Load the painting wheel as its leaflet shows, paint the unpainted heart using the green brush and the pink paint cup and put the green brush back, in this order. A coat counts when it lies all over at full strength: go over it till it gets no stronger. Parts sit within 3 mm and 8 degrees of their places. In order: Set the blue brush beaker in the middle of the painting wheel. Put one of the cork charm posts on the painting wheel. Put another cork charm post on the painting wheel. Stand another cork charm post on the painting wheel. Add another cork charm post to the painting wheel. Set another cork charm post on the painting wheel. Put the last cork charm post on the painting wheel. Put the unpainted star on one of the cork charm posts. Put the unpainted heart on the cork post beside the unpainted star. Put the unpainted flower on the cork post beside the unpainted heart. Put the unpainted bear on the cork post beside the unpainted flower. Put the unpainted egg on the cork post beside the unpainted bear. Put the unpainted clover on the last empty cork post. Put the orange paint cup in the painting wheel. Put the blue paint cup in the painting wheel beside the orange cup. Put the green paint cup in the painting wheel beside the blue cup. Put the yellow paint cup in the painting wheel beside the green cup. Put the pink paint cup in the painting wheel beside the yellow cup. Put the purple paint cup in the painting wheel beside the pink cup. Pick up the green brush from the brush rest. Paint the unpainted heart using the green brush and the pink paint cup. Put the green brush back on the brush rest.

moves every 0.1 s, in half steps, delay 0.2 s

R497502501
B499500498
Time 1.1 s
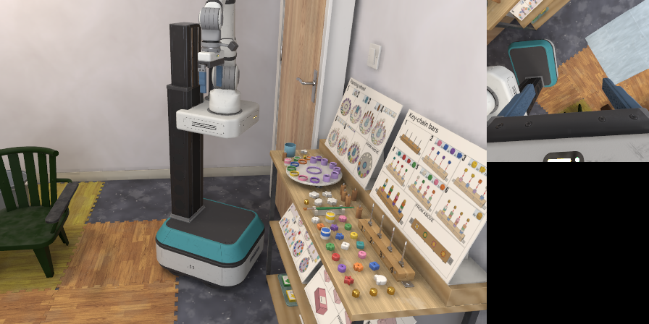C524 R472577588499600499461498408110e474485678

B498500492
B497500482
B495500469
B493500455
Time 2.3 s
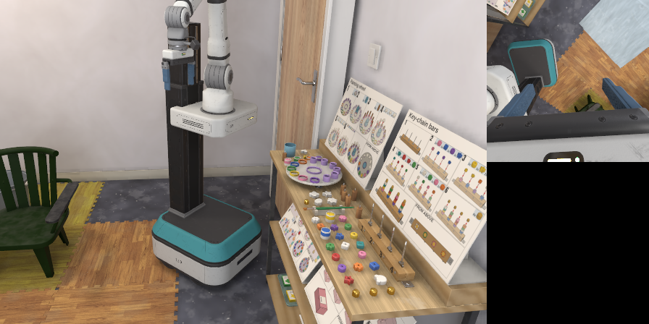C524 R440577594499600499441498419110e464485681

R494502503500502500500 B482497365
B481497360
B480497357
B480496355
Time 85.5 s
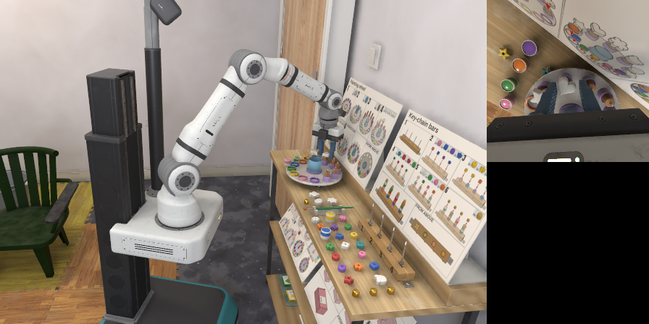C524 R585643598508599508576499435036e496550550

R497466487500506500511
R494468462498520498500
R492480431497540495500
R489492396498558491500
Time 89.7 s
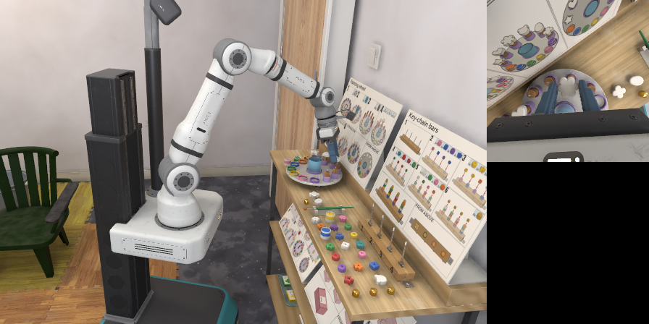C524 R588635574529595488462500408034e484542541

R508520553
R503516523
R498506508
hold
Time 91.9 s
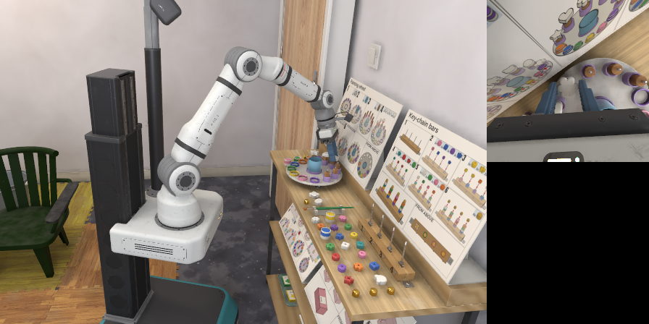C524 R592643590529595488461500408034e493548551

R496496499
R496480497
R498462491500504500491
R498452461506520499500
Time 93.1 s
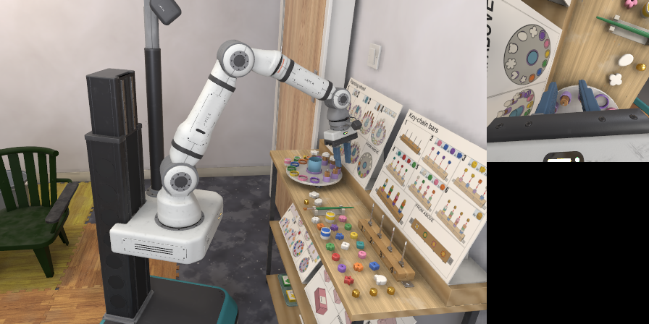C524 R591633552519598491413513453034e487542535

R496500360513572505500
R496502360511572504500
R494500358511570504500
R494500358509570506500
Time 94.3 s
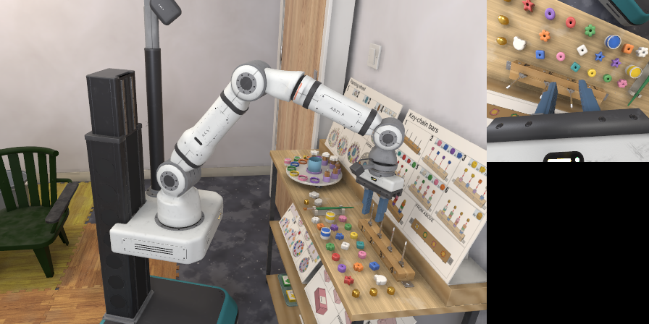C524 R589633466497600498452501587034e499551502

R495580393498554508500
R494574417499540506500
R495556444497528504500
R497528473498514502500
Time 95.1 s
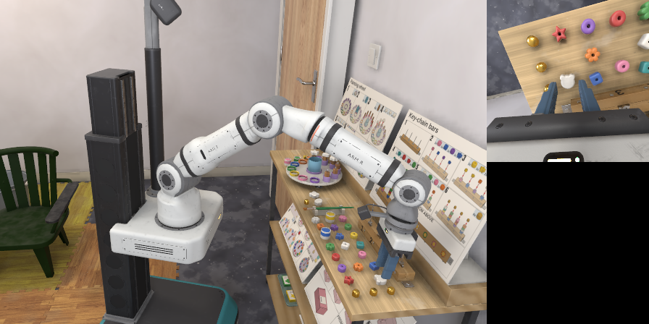C524 R589652438490599500501500600034e512570483

hold
R494508499
R494522499
R492536500
R494544501
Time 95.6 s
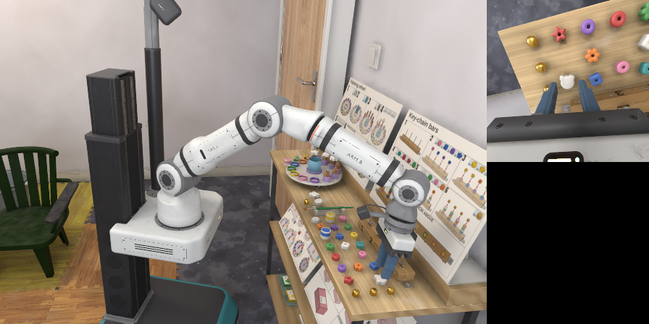C524 R589653438490599500501500600034e512570483

R496538499500500500487
R496524499
R496510499
hold
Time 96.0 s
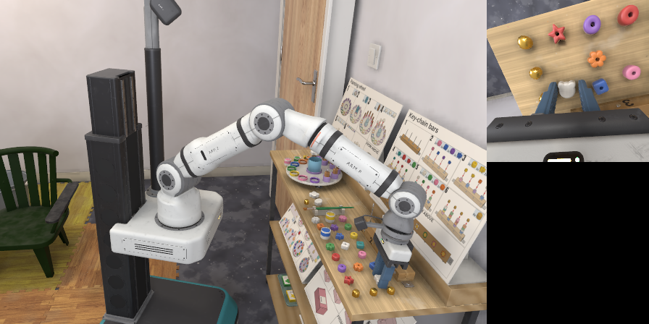C524 R588660438490599499501501600030e513571482

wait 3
R498494502
R496476507502496498500
R498442530503480496500
R497416555503462496500
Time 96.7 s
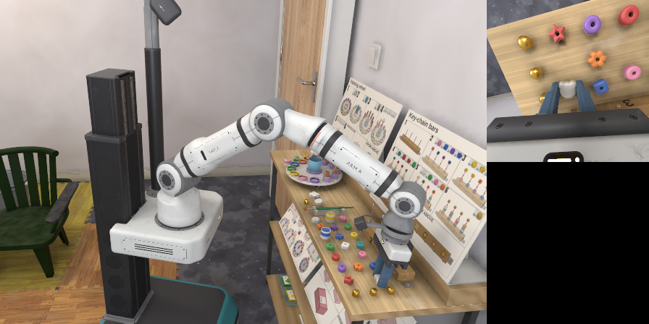C524 R588659438490599500501500600027e513571482

R500406578505446497500
R500414592507438497500
R501428602507430495500
R500440610507426495500
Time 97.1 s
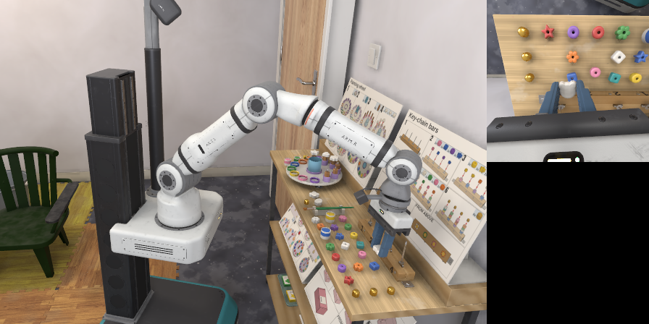C524 R589643451492600499472499596027e508562490

R501464616507422495500
R502486619505420495500
R502500621505418495500
R502502621505416495500
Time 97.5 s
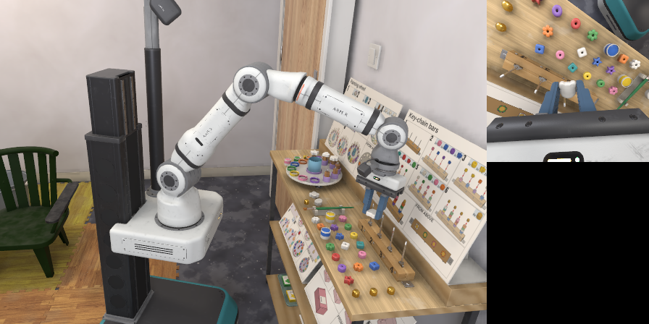C524 R589632474495600500427497568027e501552502

R501502623503416495500
R501502623504418493500
R502500621503418495500
R502500619501418494500
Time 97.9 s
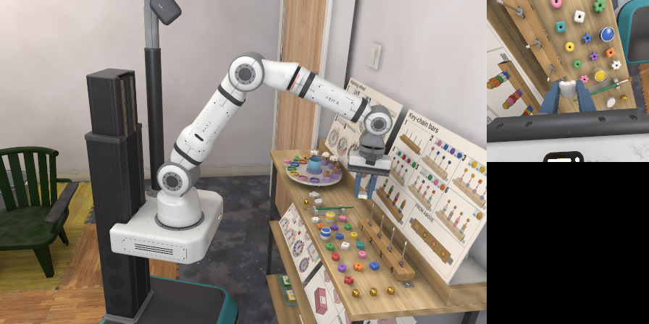C524 R591632500499600499401499515027e496547513

R504500621501416494500
R501500623499416494500
R502498621499418494500
R502500621499418494500
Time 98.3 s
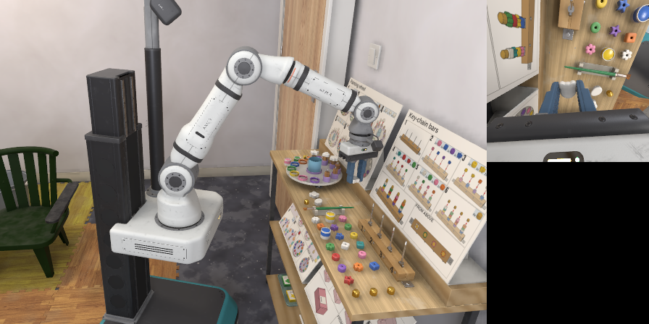C524 R592632525503600500410503457027e494545522

R502500621497418493500
R502502621497418493500
R502500621495418495500
R503500617495418495500
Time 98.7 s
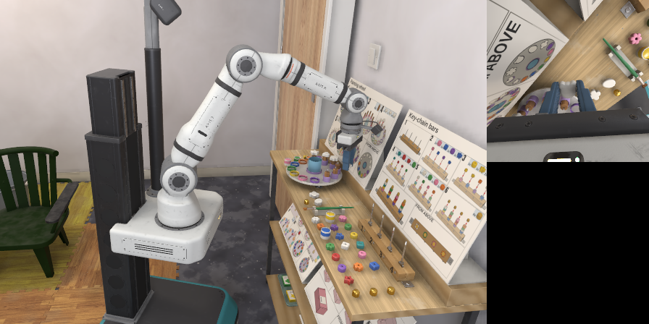C524 R593632551507600500449504414027e493545531

R503508607495428495500
R501518586497440495500
R500528551499464496500
R498532522500484498500
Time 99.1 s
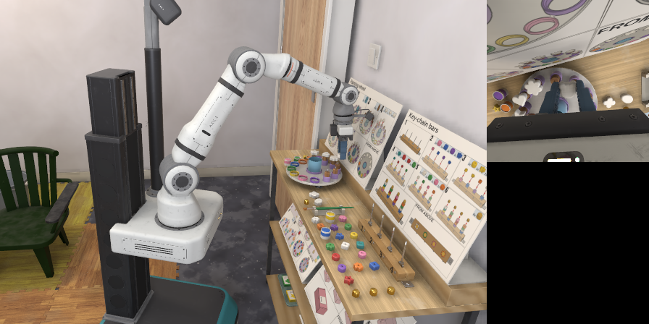C524 R594633574510600500501500400027e495547540

R497522504
R496510497
hold
hold
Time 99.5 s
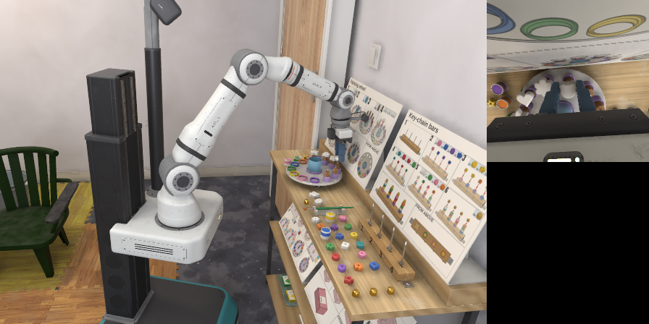C524 R594638580511599501513500401027e497549544

R498500498
R498504498
R496508497
R496510497500498500500
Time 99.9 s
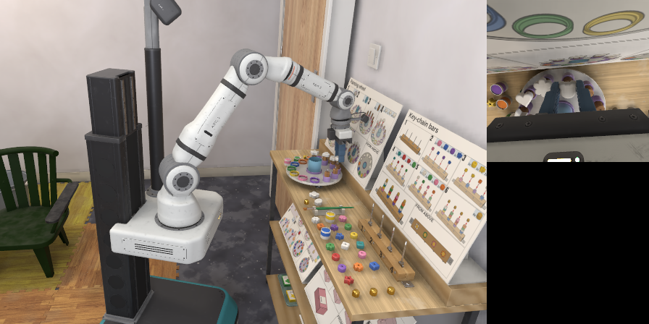C524 R594639579511599501513500401027e497549544

R496510497
R496510497
R496510499
R496510499
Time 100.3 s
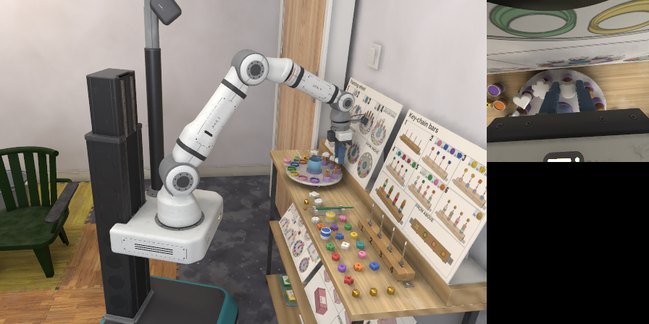C524 R594641579511599501513500401027e498549544

R496510499
R496506497
R496504497
hold
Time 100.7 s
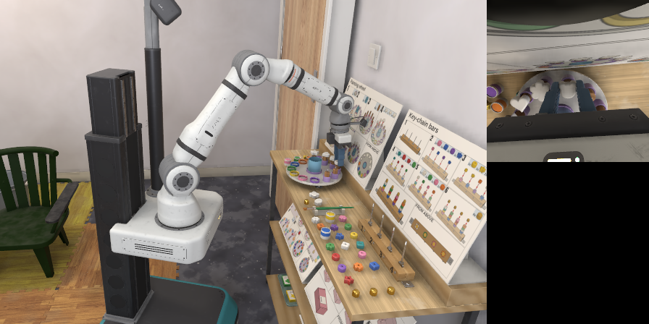C524 R594643579511599501513500401027e498550544

hold
R498500498500500500510
R498500498500500500507
hold
hold
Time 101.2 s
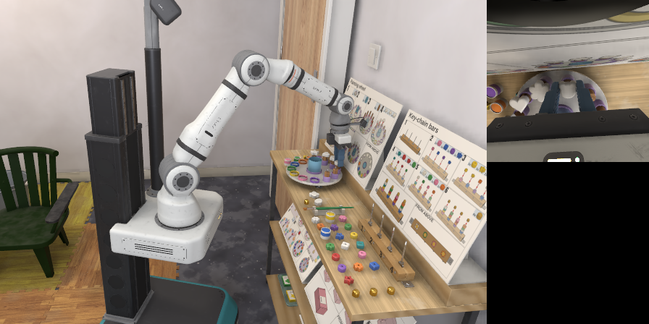C524 R594643579511599501513500401029e498550544

R496498499
R496486499
R495472497500500498504
R488466481498492500500
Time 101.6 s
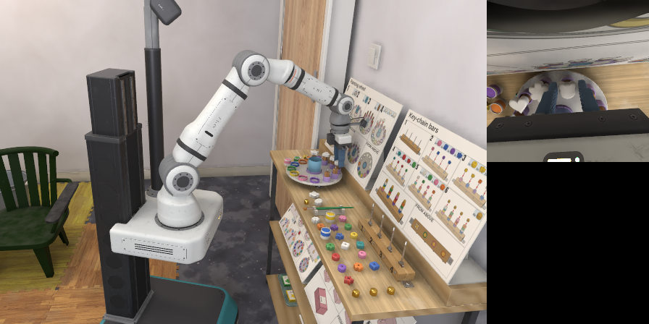C524 R594643579510599501513500401034e498550544

R477474463498482502500
R467486444497474504500
R459494432497468504500
R456498424497462504500
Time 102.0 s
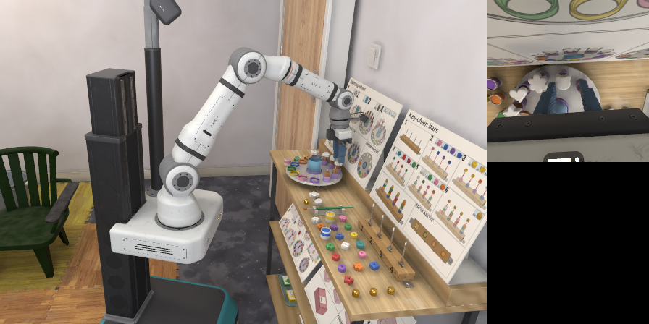C524 R592638576510599501519499402038e495547542

R455500421497462505500
R454500423497462505500
R454500423497462505500
R454508423497462504500
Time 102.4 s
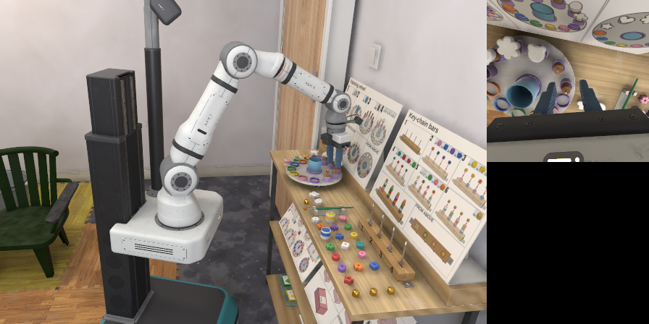C524 R584637561507600501543497410038e488543535

R455520421497462505500
R456542426499464506500
R459562430499466504500
R467566444499472504500
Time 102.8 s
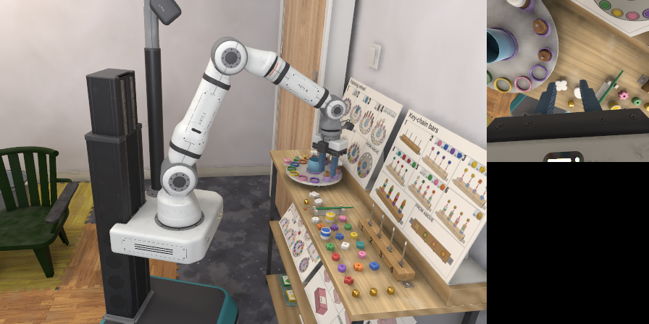C524 R575639546504600500565498424038e482539530

R475552460500480502500
R486528477500490502500
R492510490
hold
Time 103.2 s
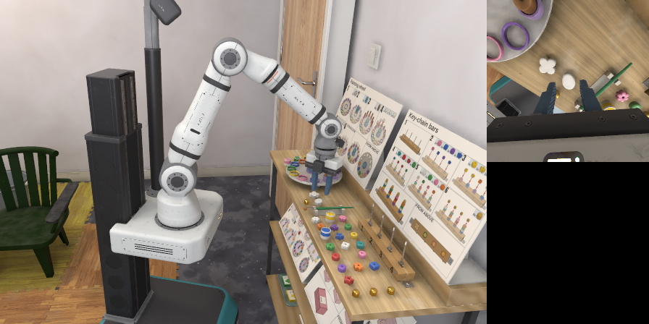C524 R569651535501600500579499439038e483540526

hold
R498514498500496498500
R499528496500494498500
R499540496500494500500
